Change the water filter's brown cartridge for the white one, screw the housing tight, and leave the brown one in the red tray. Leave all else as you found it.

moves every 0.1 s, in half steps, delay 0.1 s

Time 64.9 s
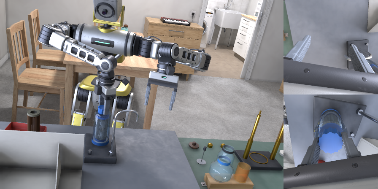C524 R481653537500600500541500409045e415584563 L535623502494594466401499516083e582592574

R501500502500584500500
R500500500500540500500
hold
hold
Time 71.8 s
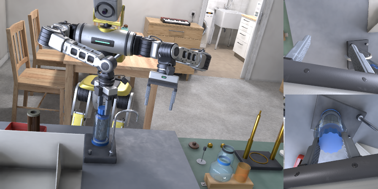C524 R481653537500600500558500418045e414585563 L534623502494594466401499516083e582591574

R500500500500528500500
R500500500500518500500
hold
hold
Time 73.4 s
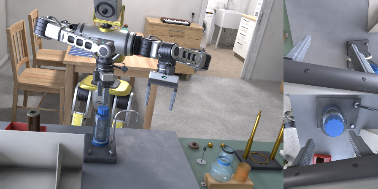C524 R477638541503600496541495409074e407575565 L535623502494594466401499516083e582591574

R441470544480476490506
R444472545480476490500
R448474543480476492504
R455478535482480495500
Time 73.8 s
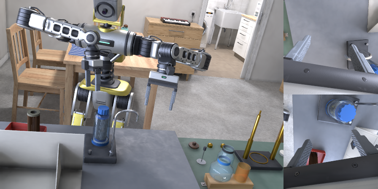C524 R465631550513597481555477420086e386570572 L535623502494594466401499516083e582591574

R467484527488486497500
R483492515
R495498503498498501500
hold
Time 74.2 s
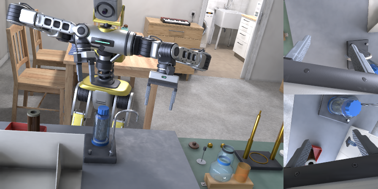C524 R457628556519595473562468429090e375569578 L534623502494594466401499516083e582591574

hold
hold
hold
hold
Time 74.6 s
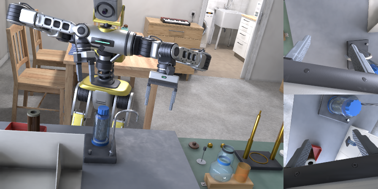C524 R457628556518595473563468429090e375569578 L535623502494594466401499516083e582591574

hold
hold
hold
hold
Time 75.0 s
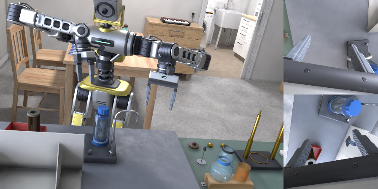C524 R457628556518595473563468429090e375569578 L535623502494594466401499516083e582591574

done
